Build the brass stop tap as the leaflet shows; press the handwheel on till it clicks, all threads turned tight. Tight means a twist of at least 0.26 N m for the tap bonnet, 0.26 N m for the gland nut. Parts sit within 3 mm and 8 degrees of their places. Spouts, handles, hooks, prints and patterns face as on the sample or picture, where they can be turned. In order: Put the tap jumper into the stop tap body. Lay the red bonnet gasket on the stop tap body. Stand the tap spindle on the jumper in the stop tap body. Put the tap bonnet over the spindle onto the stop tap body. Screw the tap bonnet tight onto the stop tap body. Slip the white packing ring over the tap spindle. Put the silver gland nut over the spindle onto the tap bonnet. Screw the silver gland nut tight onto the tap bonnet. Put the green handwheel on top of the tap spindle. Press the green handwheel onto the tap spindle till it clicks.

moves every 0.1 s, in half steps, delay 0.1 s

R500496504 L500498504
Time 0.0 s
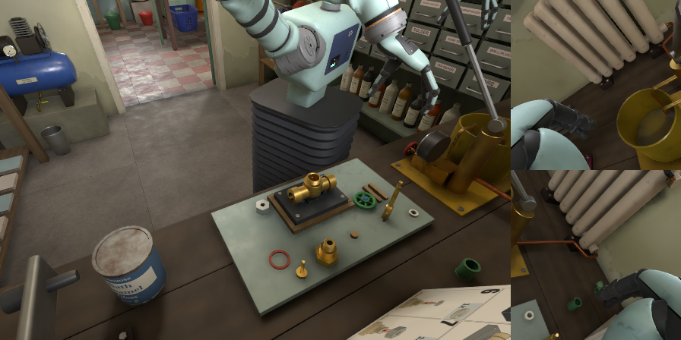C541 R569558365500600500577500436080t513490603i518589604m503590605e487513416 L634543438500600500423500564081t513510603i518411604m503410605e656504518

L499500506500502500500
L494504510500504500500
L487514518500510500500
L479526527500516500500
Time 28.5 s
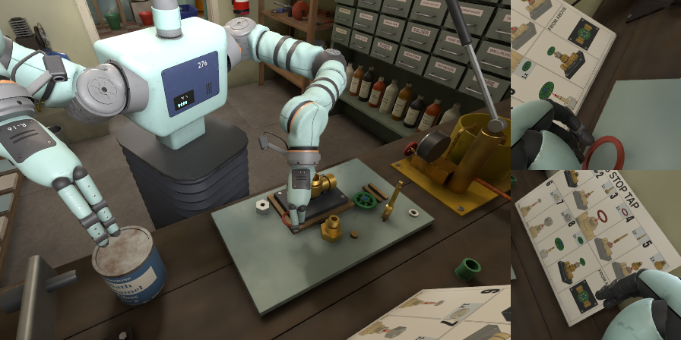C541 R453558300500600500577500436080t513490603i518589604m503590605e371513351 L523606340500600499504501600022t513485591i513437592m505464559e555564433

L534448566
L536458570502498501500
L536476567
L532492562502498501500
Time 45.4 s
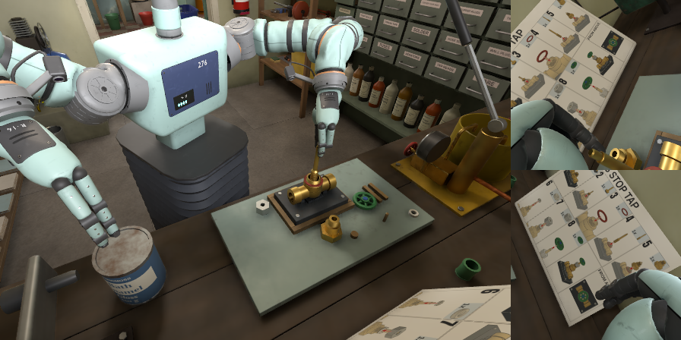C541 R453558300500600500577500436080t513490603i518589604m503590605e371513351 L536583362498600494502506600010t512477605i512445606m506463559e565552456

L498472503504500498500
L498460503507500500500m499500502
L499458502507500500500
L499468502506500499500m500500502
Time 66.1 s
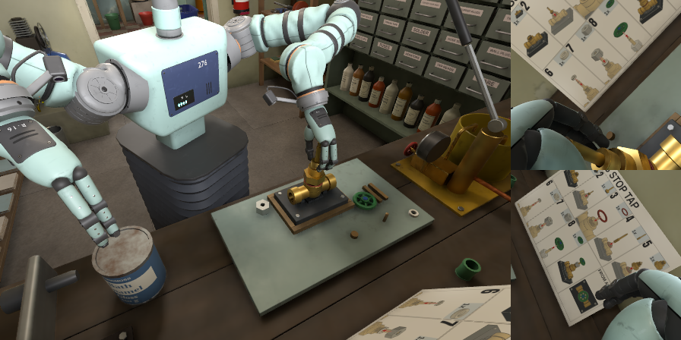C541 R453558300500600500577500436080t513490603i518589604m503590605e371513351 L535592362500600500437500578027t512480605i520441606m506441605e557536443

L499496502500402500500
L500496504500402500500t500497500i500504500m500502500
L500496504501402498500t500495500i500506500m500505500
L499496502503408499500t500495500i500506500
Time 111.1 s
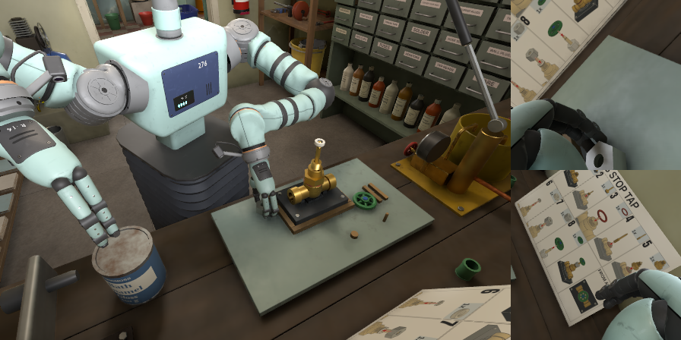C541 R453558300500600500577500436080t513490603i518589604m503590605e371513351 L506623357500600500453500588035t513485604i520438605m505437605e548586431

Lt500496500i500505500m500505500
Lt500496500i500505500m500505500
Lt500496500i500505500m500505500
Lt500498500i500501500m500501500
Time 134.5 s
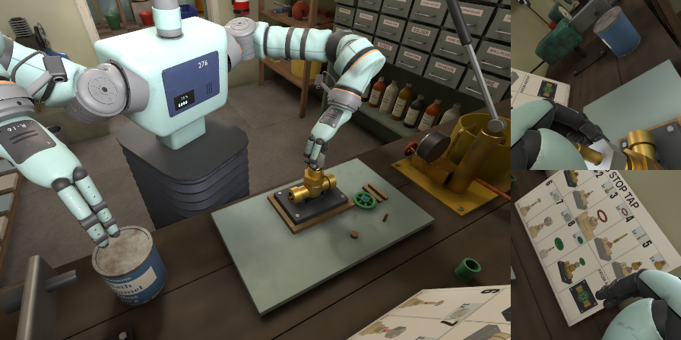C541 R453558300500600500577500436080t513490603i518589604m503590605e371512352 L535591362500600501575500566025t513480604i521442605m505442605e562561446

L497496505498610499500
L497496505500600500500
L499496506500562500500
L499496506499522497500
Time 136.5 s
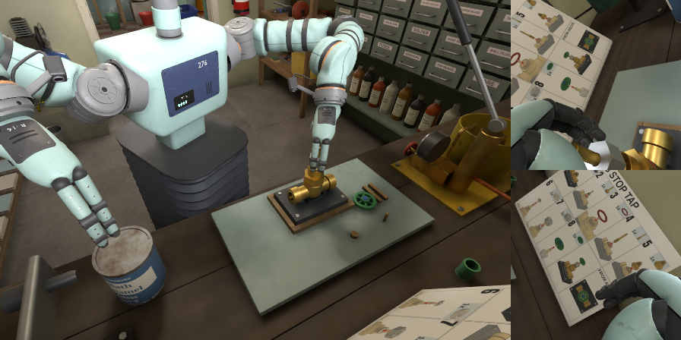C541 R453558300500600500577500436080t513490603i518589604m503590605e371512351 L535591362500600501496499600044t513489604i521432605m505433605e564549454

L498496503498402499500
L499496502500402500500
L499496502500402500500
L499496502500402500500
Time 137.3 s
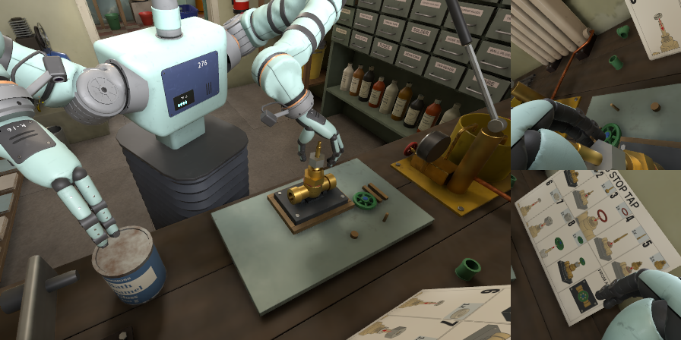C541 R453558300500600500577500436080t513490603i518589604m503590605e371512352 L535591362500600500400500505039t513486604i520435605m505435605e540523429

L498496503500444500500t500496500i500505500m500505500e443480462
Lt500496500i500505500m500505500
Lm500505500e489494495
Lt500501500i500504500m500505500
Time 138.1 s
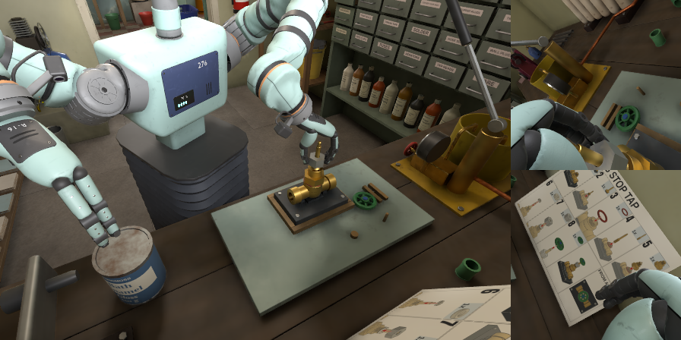C541 R453558300500600500577500436080t513490603i518589604m503590605e371512352 L535591362500600500400500497028t513482604i520441605m505442606e536520427

L498498503499604502500i499507498e595554567
L499498502499608502500t501486497i499508498m500508497
L499498502500608500500t501487497m500509497
L498496503500608500500
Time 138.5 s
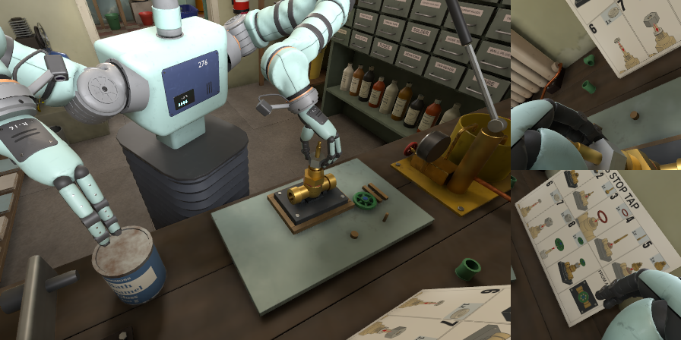C541 R454558300500600500577500436080t513490603i518589604m503590605e371512351 L535591363500600500429500571026t513480604i520441605m505442605e555533443

L498496503500608500500
L498498503500608500500
L498498503500608500500e524572529
L498496503500608500500
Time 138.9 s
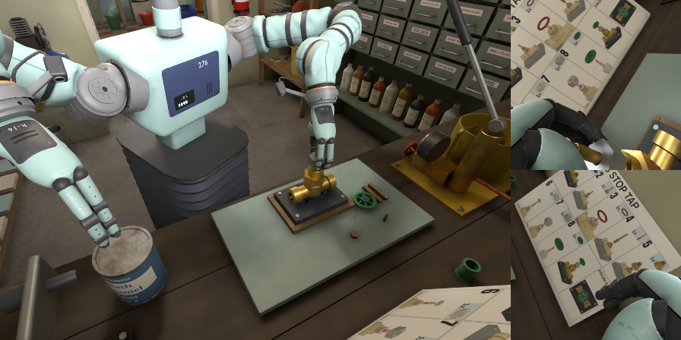C541 R453558300500600500577500436080t513490603i518589604m503590605e371512352 L535591362501600501504499600026t512480604i520441605m505442605e564548454

L498496503500608500500
L498498503500608500500
L497498505499608502500
L497496505500610500500
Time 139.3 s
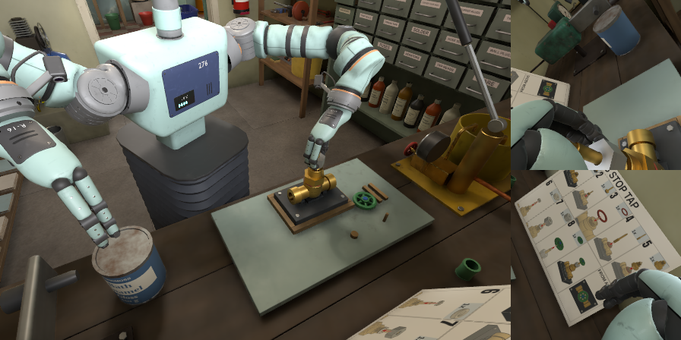C541 R453558300500600500577500436080t513490603i518589604m503590605e371513352 L535591362500600500575500566026t512480604i520442605m505442605e562559447

L497496505500610500500
L497496505500602500500
L497496505498562499500
L499496506499522497500
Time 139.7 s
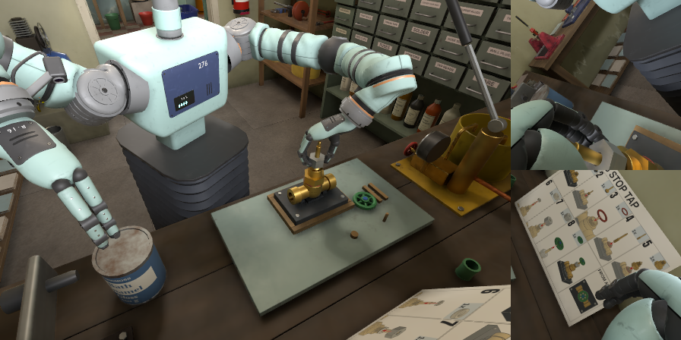C541 R453558299500600500577500436080t513490603i518589604m503590605e371512352 L535591362499600499600501504025t513481604i520442605m505443605e554559432

hold
hold
Lt501489498i499505499m500505498
L499496506501502498500t501496500i500502500m500502500
Lt500501500i500499500m500499500e494508491
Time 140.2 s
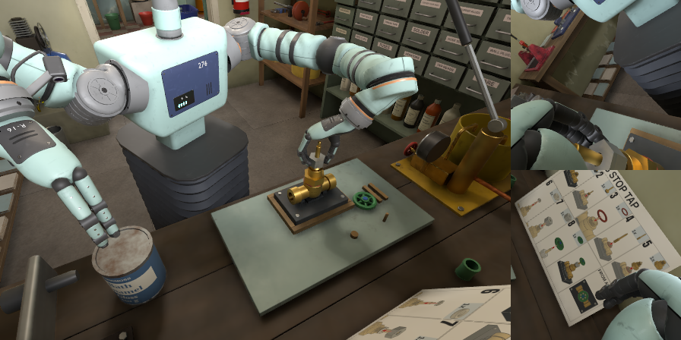C541 R453558300500600500577500436080t513490603i518589604m503590605e371512352 L535591362499600499600501501026t512481604i520442605m505443605e553559431

L499496506501494498500t500501500i500499500m500499500
L499498506502460497500t500501500i500498500m500498500
L501498506502422497500t501501500i500497500m500497500
L501498506498404499500t502505500i500494500m500493500
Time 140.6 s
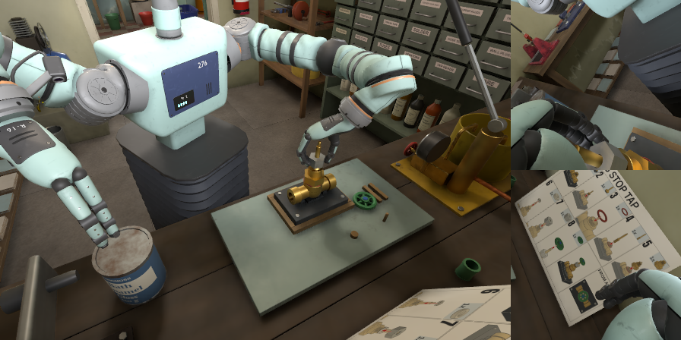C541 R453558300500600500577500436080t513490603i518589604m503590605e371512352 L535591362500600501598500521031t511484605i520441605m505441605e557562437

L500496504498402499500t502507500i500493500m500492500
L500496504500402500500t500505500
L499498502500402500500t500502500e521480553
L499498502498402499500
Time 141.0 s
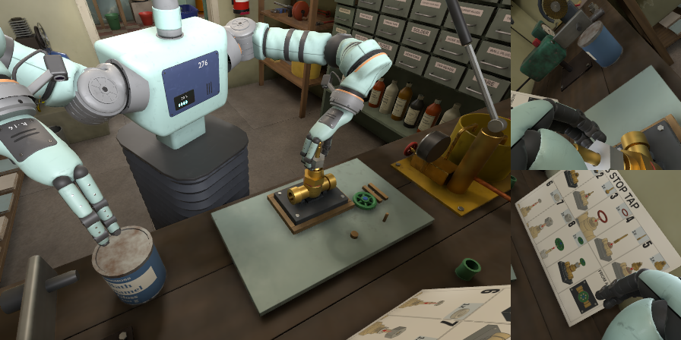C541 R453558300500600500577500436080t513490603i518589604m503590605e371513352 L535591363501600501557499582044t513489605i520434605m505433605e564559451

L499496502497402501500
L498496503497404501500
L498496503499404502500
L499496502499402502500
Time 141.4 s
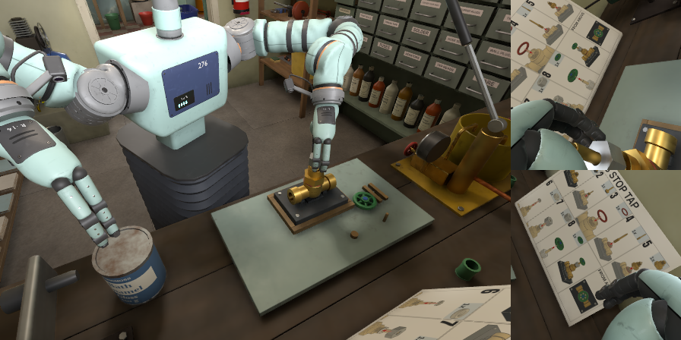C541 R453558300500600500577500436080t513490603i518589604m503590605e371513352 L535591363500600500487500599044t513489605i520433605m505432605e563548452

L499496502500402500500
L499496502500402500500
L499496502500400500500
L498496503501402498500
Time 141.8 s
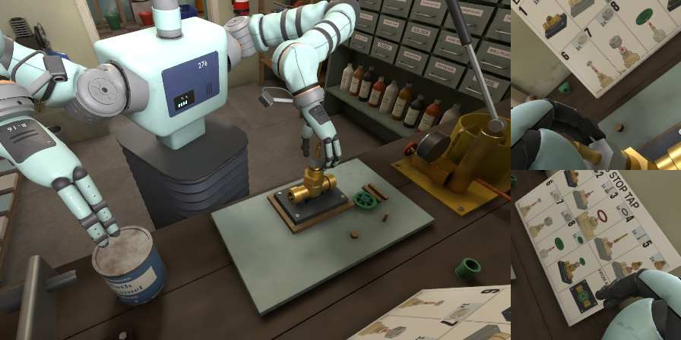C541 R453558300500600500577500436080t513490603i518589604m503590605e371513352 L535591362499600500423500564044t513489605i520433605m505432605e554533440

L498496503501402498500t500496500i500503500m500503500
L499496502500402500500t500494500i500505500m500505500
L498496503500408500500m500505500e411456439
L498496503500444500500t500495500i500505500m500505500
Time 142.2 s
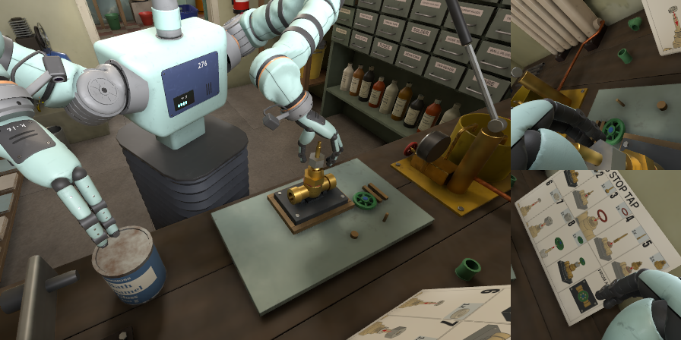C541 R453558300500600500577500436080t513490603i518589604m503590605e371513352 L535591362500600500400500496037t513486605i520436605m505436605e536522426

Lt500495500i500504500m500505500e472486485
Lt500495500i500504500m500505500
L500496504500504500500t500500499i500505500m500505500
Lt500496499i500501500m500502499
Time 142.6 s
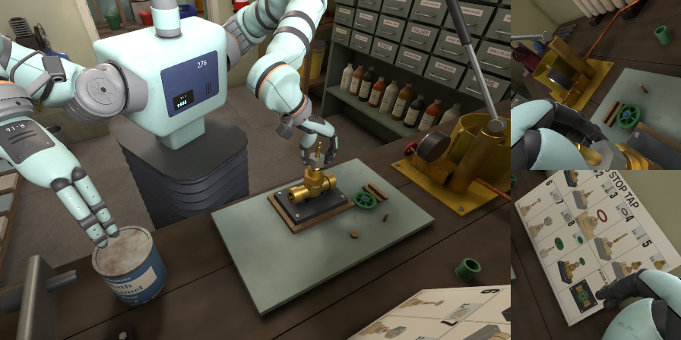C541 R453558300500600500577500436080t513490603i518589604m503590605e371512352 L535591362500600500402500480029t513482605i520440605m505441606e533520425

L501498503500510500500t500489498i499503499m500503498
L498498503500548500500t501483496i499506498m500505497
L498498503500588500500m500505498
L500498504500604500500t501489498i499506499e592552567
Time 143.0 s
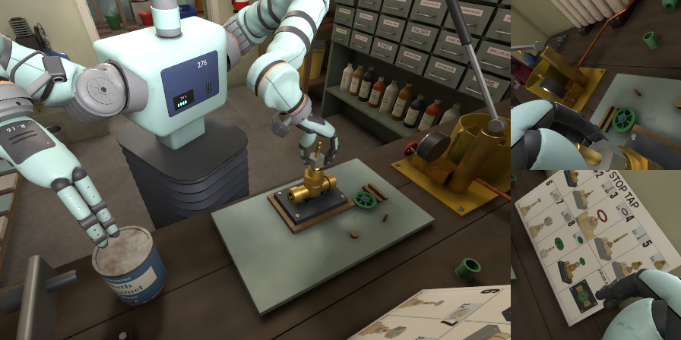C541 R453558300500600500577500436080t513490603i518589604m503590605e371512352 L535591362500600500400500506026t513480604i520441605m505441605e541522431

L501498503499608502500t501488497m500507498
L501496503499608502500t501487497i499508498m500508498
L499496502500608500500t500486496
L499498502500608500500i499508498
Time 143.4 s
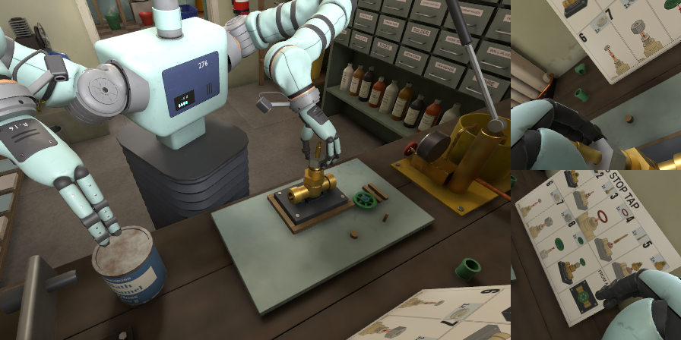C541 R454558300500600500577500436080t513490603i518589604m503590605e371513352 L535591363500600500437500577026t514480604i520441605m505442605e559537447

L498498503500608500500t500485496
L498498503500606500500
L498496503500608500500
L498496503500608500500
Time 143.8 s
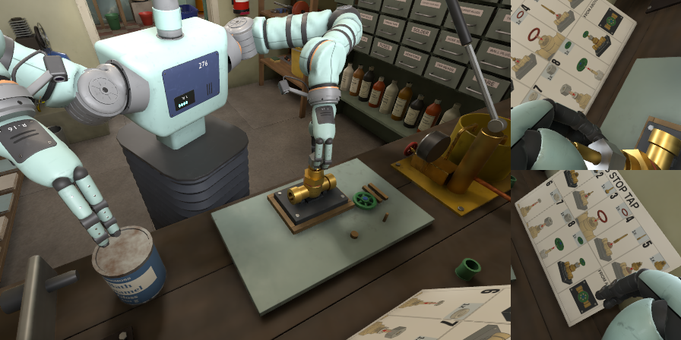C541 R453558300500600500577500436080t513490603i518589604m503590605e371513352 L535591363500600501513499599026t512479604i520441605m504442605e564551454

L498498503500610500500
L498498503500610500500
L498496503499610502500
L495496504500608500500
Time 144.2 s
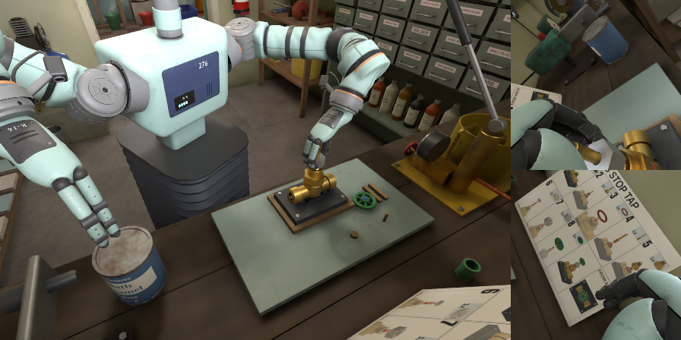C541 R453558300500600500577500436080t513490603i518589604m503590605e371513352 L535591362500600500582500557026t512479604i520441605m504442605e560560443

L495496504498600499500
L497496505498564499500
L497496505
hold
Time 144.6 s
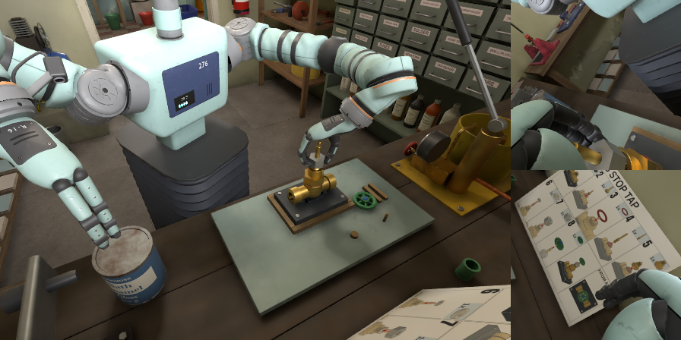C541 R453558300500600500577500436080t513490603i518589604m503590605e371513352 L535591362499600499600501502025t512480604i519442605m504443605e554559431

hold
L499496506502502497500t502488497i500505499m501505498
Lt501496500i500502500m500502500
L497496505501502498500t500501500i500499500m500499500
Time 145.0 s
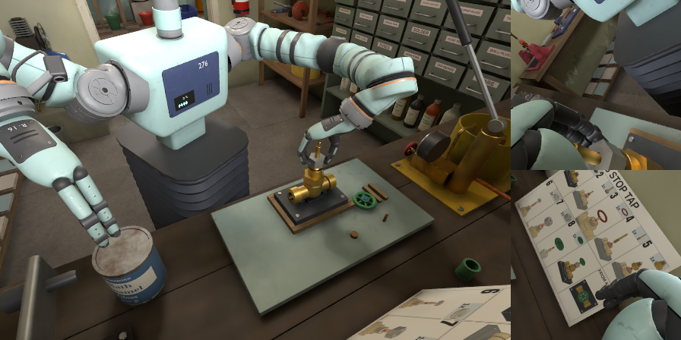C541 R453558300500600500577500436080t513490603i518589604m503590605e371513352 L535591362499600500600501501026t512480604i520442605m505442605e553559431

L499496506501494498500t500501500i500499500
L499498506501456498500t500501500i500498500m500498500
L500498504501418498500t500501500i500497500m500497500
L501498506498400499500t501504500i500494500m500493500
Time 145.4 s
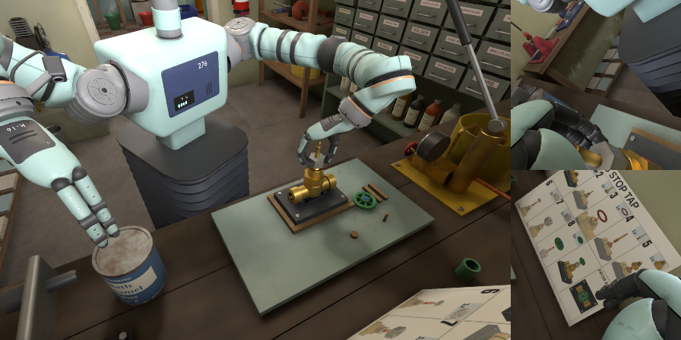C541 R453558300500600500577500436080t513490603i518589604m503590605e371513352 L535591362500600501597500523031t511484605i520440605m504441605e558560438

L501496506498396499500t502506500i500494500m500492500
L500496504498396499500t501505500i500495500m501494500
L499498502497396501500
L497496501497396501500
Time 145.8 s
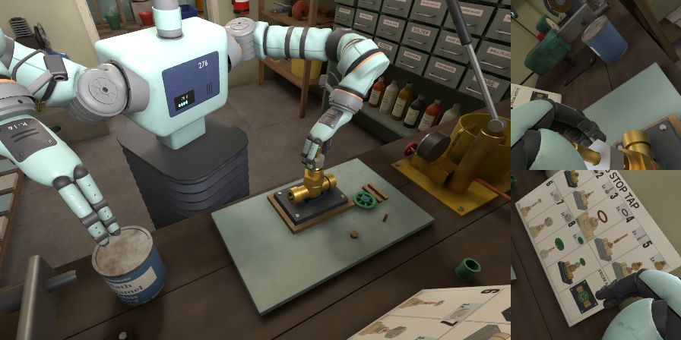C541 R453558300500600500577500436080t513490603i518589604m503590605e371513352 L535591363501600501552499585043t513489605i520434605m505433605e564555453

L498496503499398502500
L498496503499398502500
L498498503500396500500
L499496502500396500500
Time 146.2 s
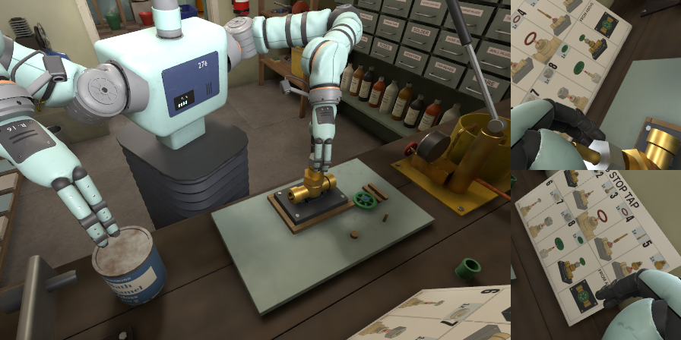C541 R453558300500600500577500436080t513490603i518589604m503590605e371513352 L535591363500600501477499597044t513489605i520433605m505432605e561541451

L499496502498396499500
L499496502500396500500
L499496502500396500500t500496500i500502500m500503500
L501496503501394498500t500494500i500505500m500505500
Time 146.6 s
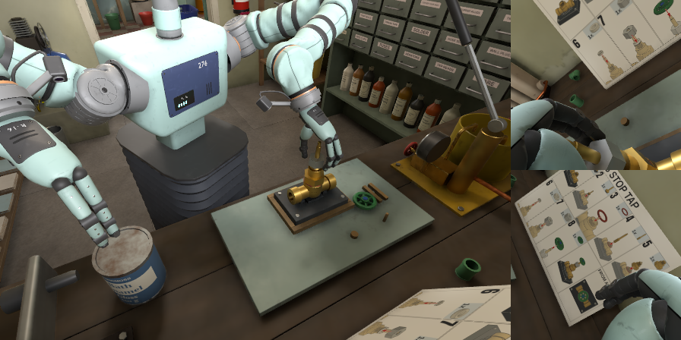C541 R453558300500600500577500436080t513490603i518589604m503590605e371513352 L535591362499600500415499553044t513489605i520433605m505433605e549527437

L500496504501402498500m500505500
L498494503501440498500t500495500i500505500m500505500
L498496503t500496500i500505500m500505500
L500498504500500500500t500496500i500504500m500505500
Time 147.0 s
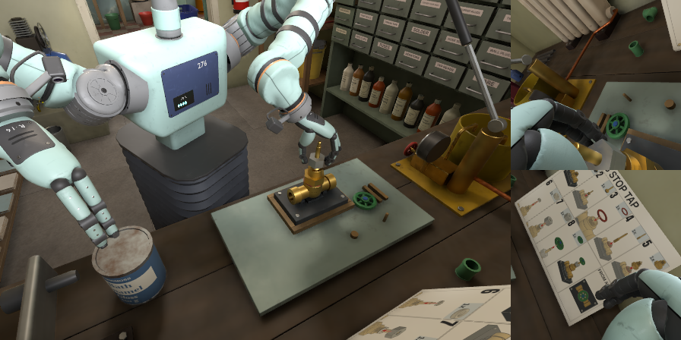C541 R453558300500600500577500436080t513490603i518589604m503590605e371513352 L535591362501600500400501499032t513483605i520439605m505438605e537521428

Lt500495500i500504500m500500499
L500498504500504500500t500499499i501500500m500501499
L498498503500510500500t500493499i500502500m500504499
L499498502500536500500t501487497i499505499m500507499
